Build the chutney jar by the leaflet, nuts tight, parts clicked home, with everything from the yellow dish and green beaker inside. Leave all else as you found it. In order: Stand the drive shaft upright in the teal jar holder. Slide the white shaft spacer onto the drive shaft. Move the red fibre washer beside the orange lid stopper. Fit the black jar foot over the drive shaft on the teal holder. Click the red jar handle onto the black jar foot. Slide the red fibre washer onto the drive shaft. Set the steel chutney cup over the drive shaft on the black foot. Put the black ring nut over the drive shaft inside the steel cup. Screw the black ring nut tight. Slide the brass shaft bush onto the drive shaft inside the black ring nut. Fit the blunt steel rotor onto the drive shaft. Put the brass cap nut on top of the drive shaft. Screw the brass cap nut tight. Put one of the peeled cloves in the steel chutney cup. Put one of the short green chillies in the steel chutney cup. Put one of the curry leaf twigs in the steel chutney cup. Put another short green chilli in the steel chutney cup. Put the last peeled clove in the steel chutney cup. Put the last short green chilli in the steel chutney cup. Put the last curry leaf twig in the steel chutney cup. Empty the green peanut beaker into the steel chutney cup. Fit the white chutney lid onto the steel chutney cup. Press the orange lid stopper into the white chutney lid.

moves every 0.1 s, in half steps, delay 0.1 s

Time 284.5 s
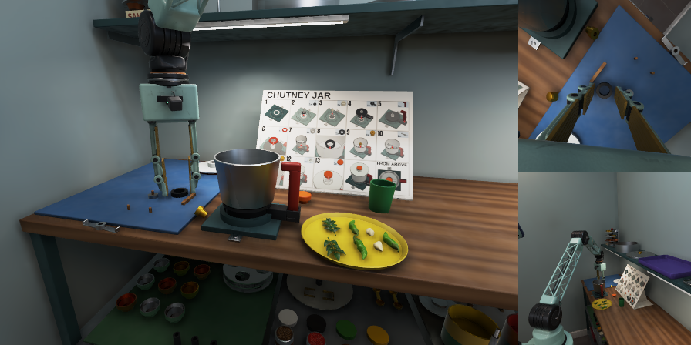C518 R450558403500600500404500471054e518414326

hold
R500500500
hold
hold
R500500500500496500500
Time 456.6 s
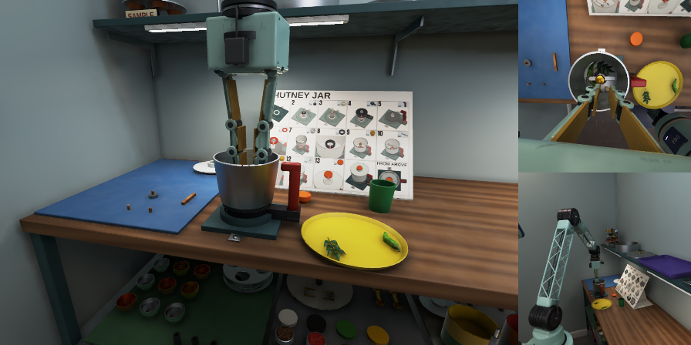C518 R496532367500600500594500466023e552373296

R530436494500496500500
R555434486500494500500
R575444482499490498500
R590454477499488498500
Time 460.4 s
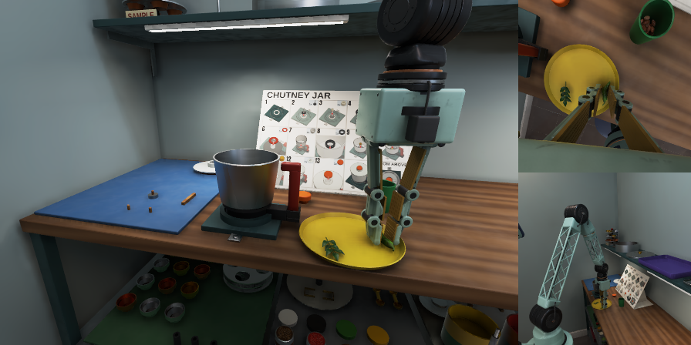C518 R557559351500600500600500501020e576369302

hold
hold
hold
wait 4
R500490500
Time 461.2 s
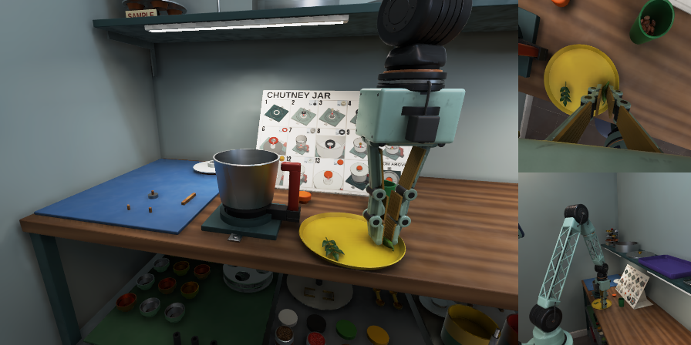C518 R557559351500600500600500501013e576369302

R497478499
R487460499500498500500
R472446501500494500500
R454432500500492500500
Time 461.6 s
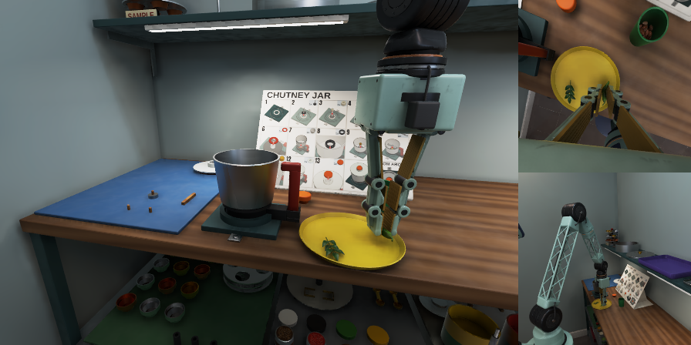C518 R555553351500600500600500502013e577367298

R438428502498490501500
R425428501498488501500
R419428504498486501500
R417432509498486501500
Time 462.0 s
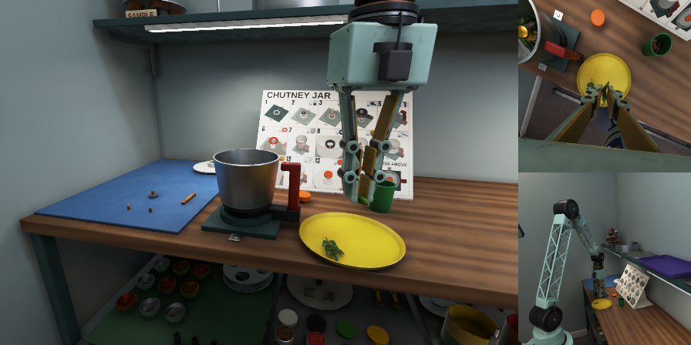C518 R541537351501600501600499510013e576362286

R416442518499486503500
R417454529499484503500
R419466539499484503500
R417480555499486503500
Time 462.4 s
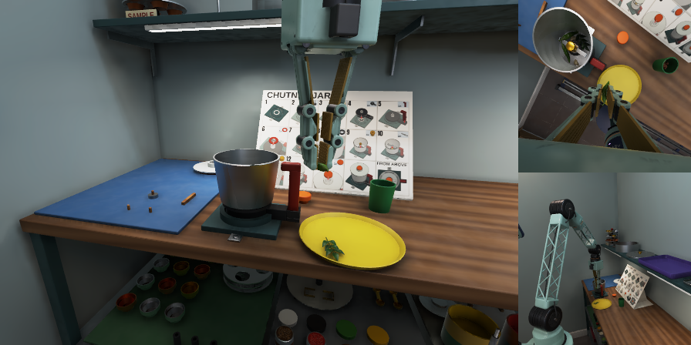C518 R523525356501600501598499521013e571361281

R419490565499486503500
R423502569499486503500
R428512567502488504500
R445526554502492504500
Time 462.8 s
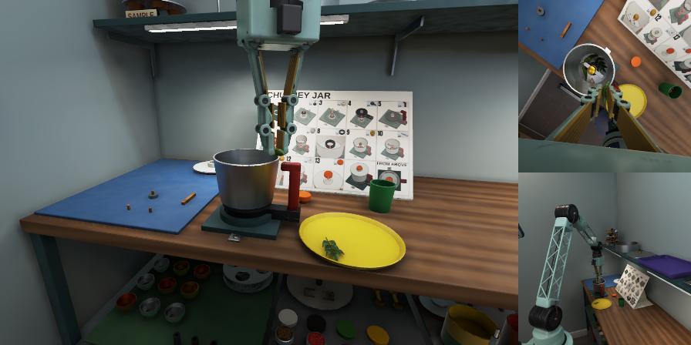C518 R506523369502600499595499531013e561368291

R462536538502494504500
R479542522
R489538511503498503500
R498530505
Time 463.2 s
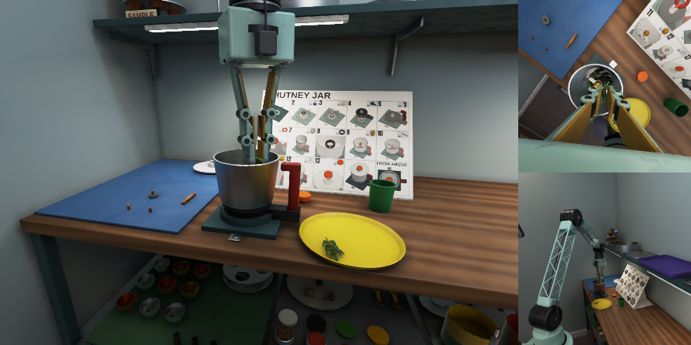C518 R499530376501600499594499534013e553375300

R499518503
R500508500
hold
hold
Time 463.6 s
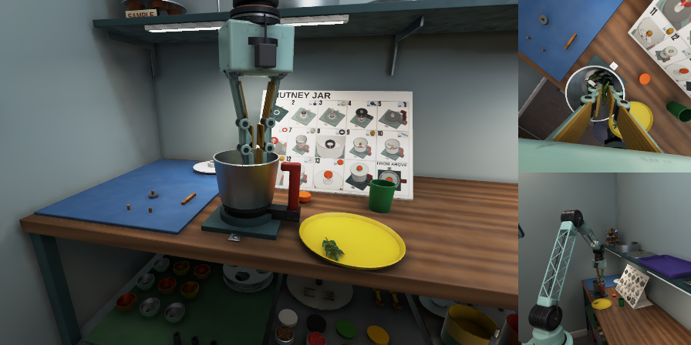C518 R499534377500600500594500535013e552376302

hold
R500500500500500500509
hold
hold
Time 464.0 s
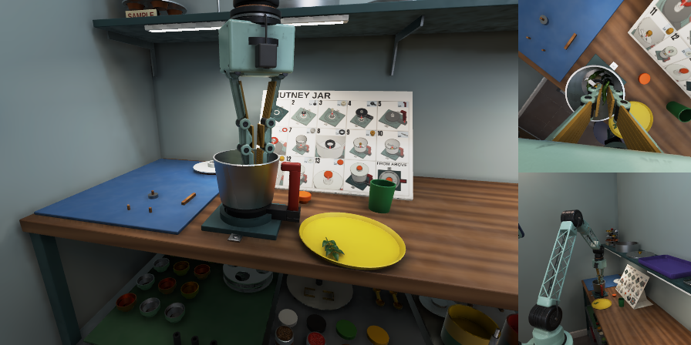C518 R499534377500600500594500535018e552376302

hold
hold
hold
R500488500
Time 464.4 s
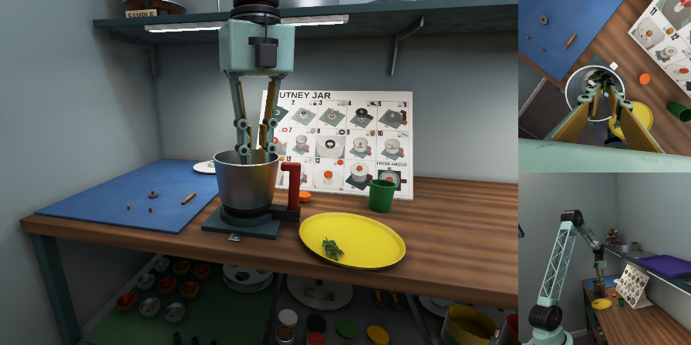C518 R499534377500600500594500535023e552376302

R503472497500500500518
R514452487500502500500
R527440478500506500500
R547444463500512500500
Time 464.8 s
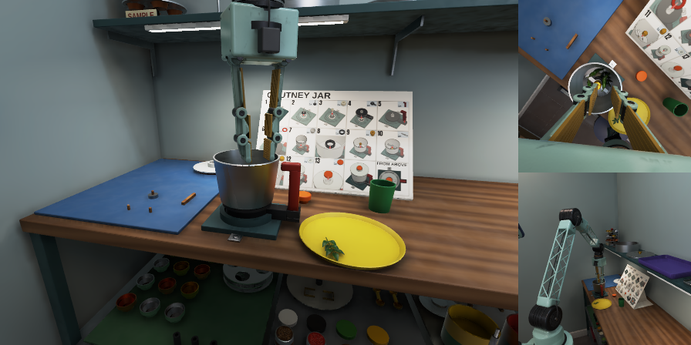C518 R502525374500600500594500533041e557371296

R563458449500514500500
R571482442498516501500
R568506441497518499500
R563538448497518497500
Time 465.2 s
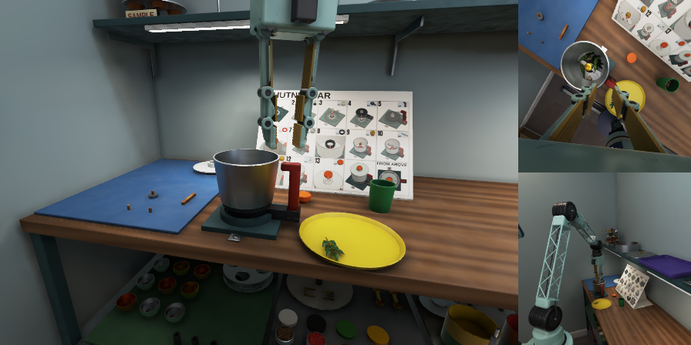C518 R514520364499600501597501523041e566364286

R558562452498518496500
R554580458498518496500
R549584458497518499500
R545582464497516499500
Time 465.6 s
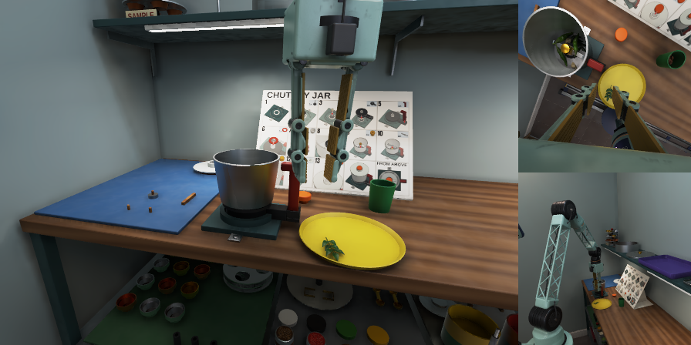C518 R527536353499600501600501508041e570363285

R541572468499514498500
R527558478499510498500
R514546487
R505530496499502498500
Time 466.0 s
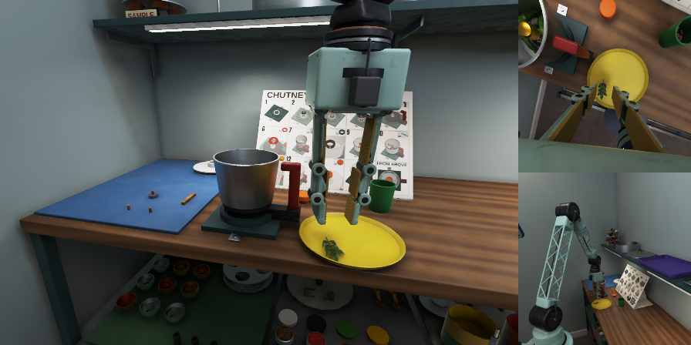C518 R534548348499600500600501500041e568365290

R501518497
R501508497
hold
hold
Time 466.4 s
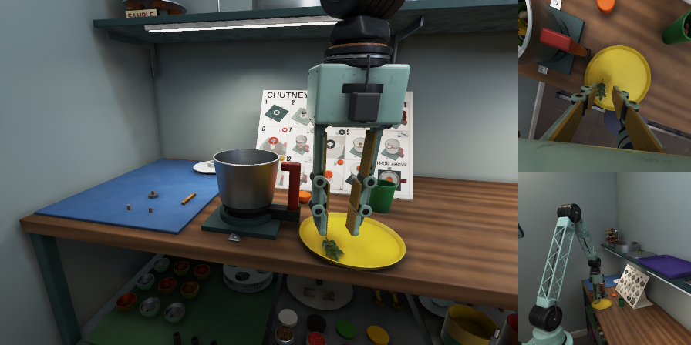C518 R534552347500600500600500500041e566367294

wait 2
R498504501
R494510502500498500500
R494520500
R494526500500498500500
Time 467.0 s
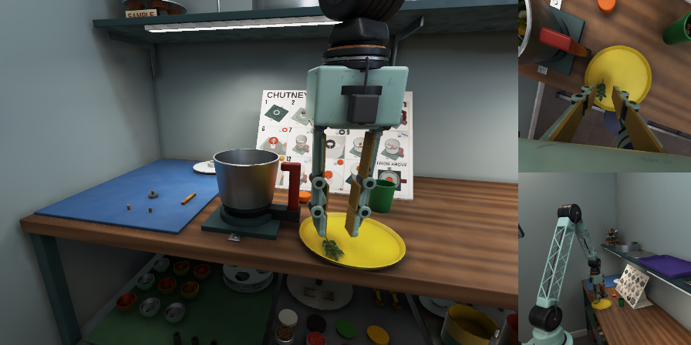C518 R533553347500600500600500500041e565368294

R496526502
R500520500
R502512499
R500508500
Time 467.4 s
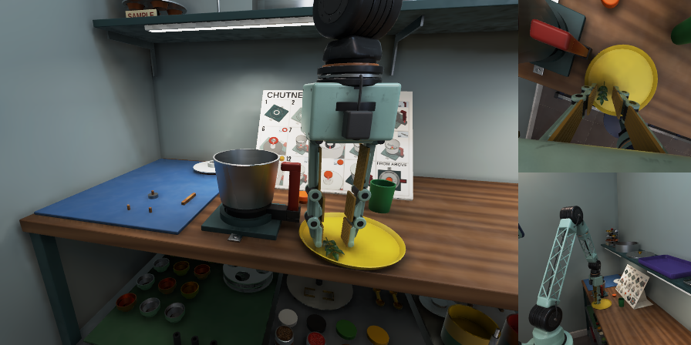C518 R533558347500600500600500501041e562371298

hold
hold
R506500500
R511500500
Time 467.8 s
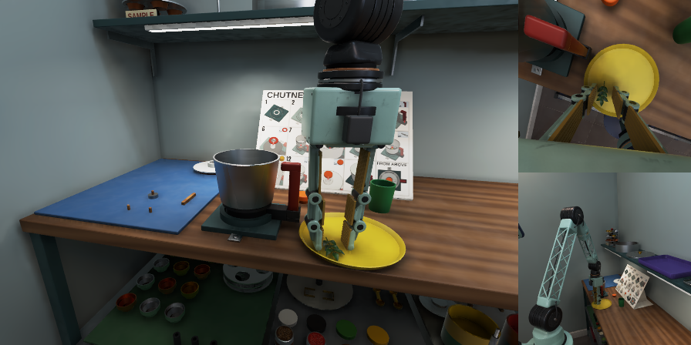C518 R533559347500600500600500501041e562371299

R516500502
R517500499
R513496495
R507490491
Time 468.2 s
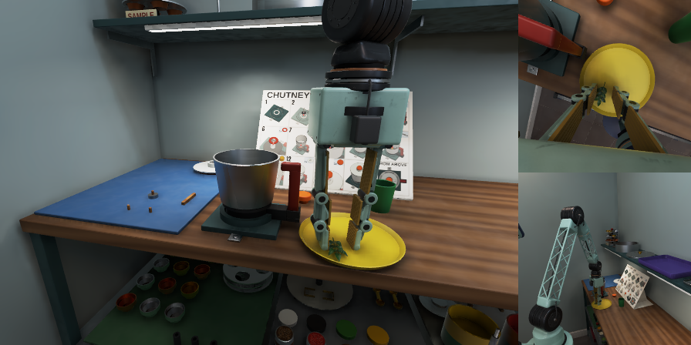C518 R536559348500600500600500501041e564371299

R502482488
R496478486
R495476489
R498480496
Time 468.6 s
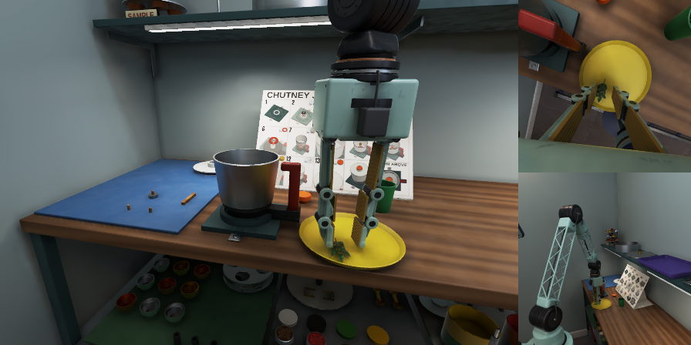C518 R536556345500600500600500501041e566368295

R500486500
R500490500
hold
hold
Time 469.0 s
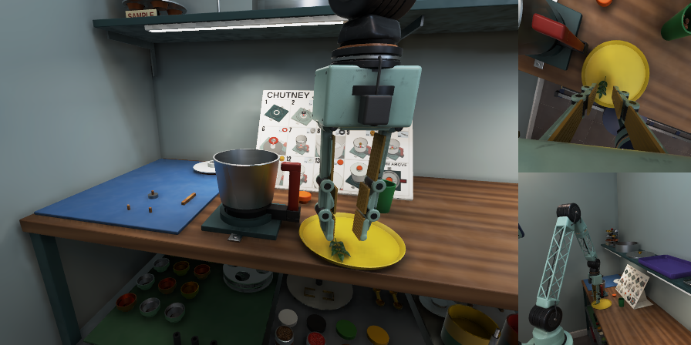C518 R536552345500600500600500501041e567366292

hold
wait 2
R499502498500504500496
R498502496500508500500
R496506495500514500500
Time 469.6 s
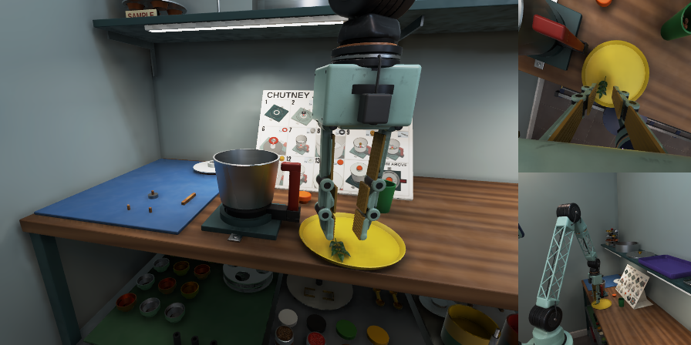C518 R536552344500600500600500500041e567367292

R495508493500518500500
R497514493500518500500
R499518492500516500500
R498522496500512500500
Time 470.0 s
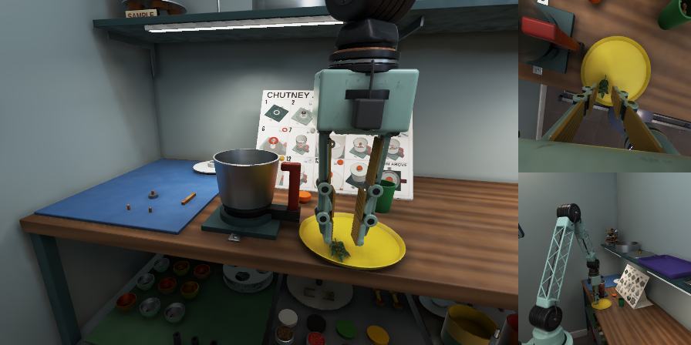C518 R535554343500600500599500488037e566367293

R497522499500508500500
R499518498
R499512498
R500504500
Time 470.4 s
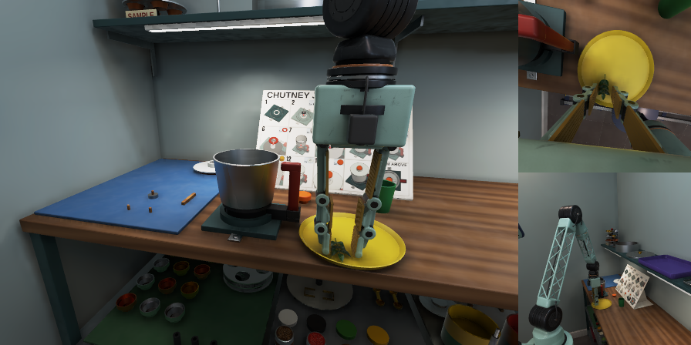C518 R535559342501600500598499481037e563369296

hold
hold
R500500500500500500495
hold
hold
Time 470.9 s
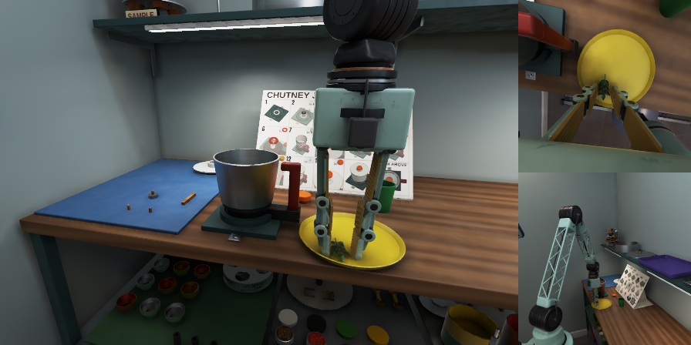C518 R535559342500600500598500482037e563370297

hold
hold
hold
R500490500
R500478500
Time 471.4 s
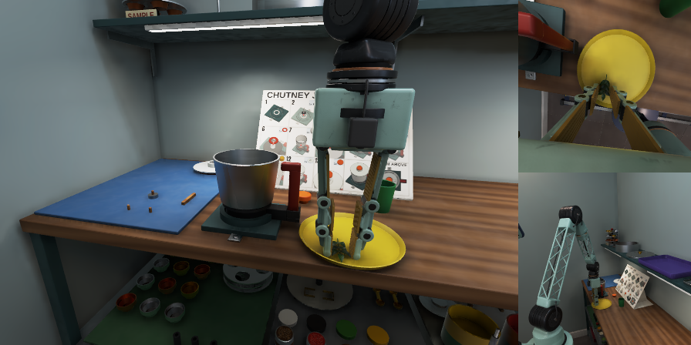C518 R535559342500600500598500482032e563370297

R500472500
R500478500
R500488500
hold
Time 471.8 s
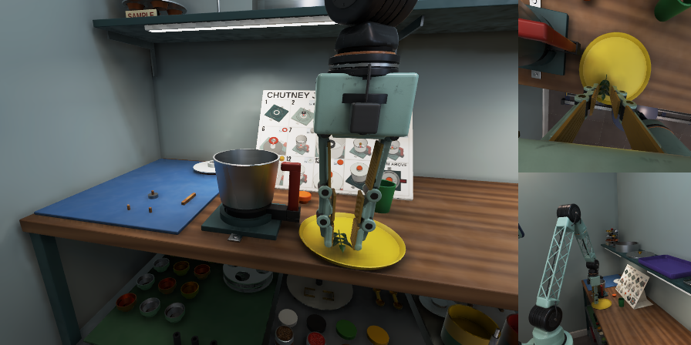C518 R535555342500600500598500482032e565367293

hold
hold
hold
R498490501
R493476505500502500500
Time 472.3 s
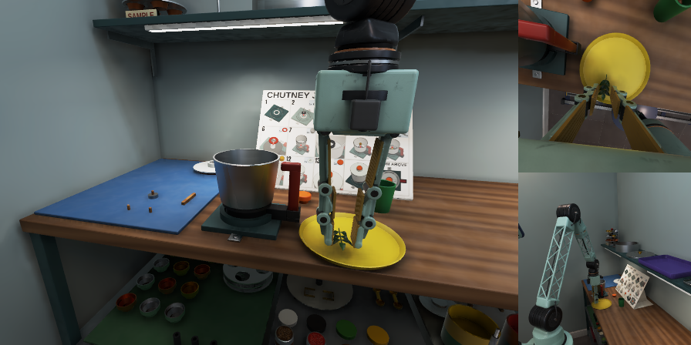C518 R535554342500600500598500482032e565367292

R478454516500506500500
R461436527500510500500
R451422534500512500500
R446416538500514500500
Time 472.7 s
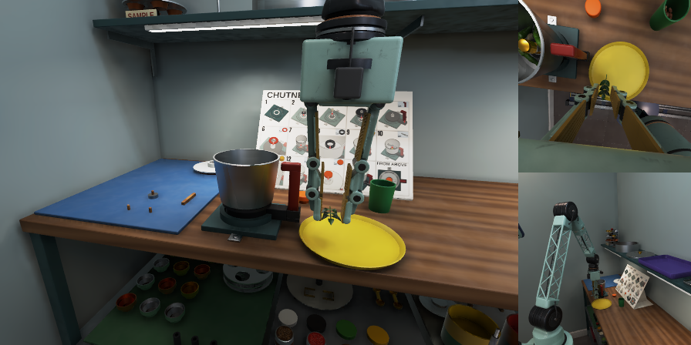C518 R529543346500600500597500476032e567364287

R445416540500514500500
R445418540501514502500
R442428542501514502500
R438446543499514503500
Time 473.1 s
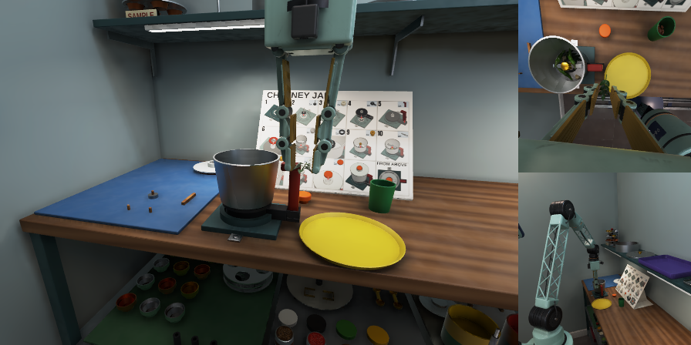C518 R518524355500600500594500466032e568362282

R430470549498514501500
R427488553500514500500
R419510556501514502500
R422526557502514504500
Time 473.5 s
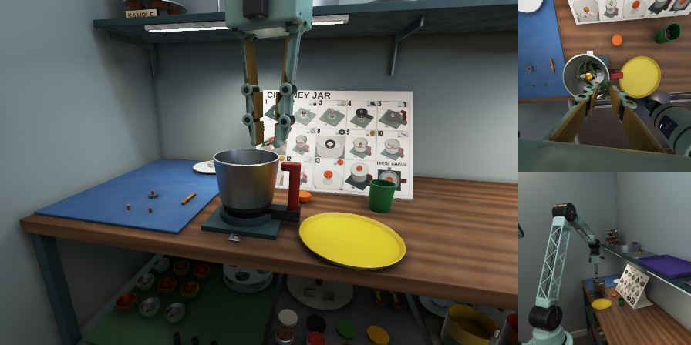C518 R503518365501600499590498456032e562366287

R435538547502510504500
R455544532503508503500
R473542518
R486538508503502503500
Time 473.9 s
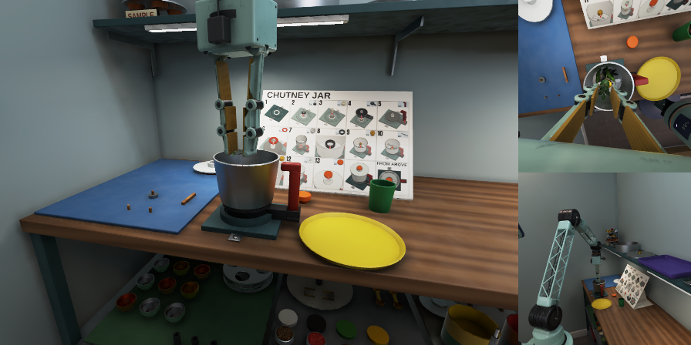C518 R490527375501600499586499449032e549376299

R495528504
R498520501
R500510500
hold
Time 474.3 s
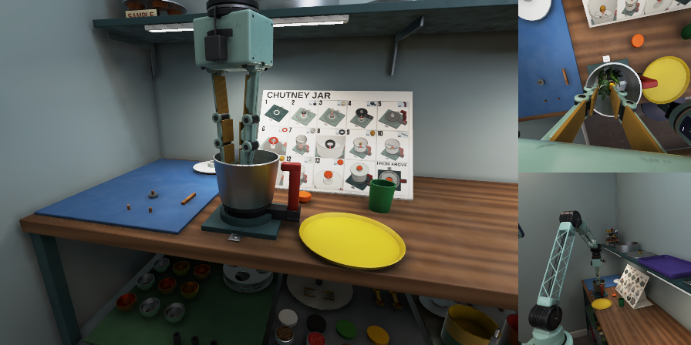C518 R489532375500600500586500449032e548377300

hold
hold
R500500500500500500506
hold
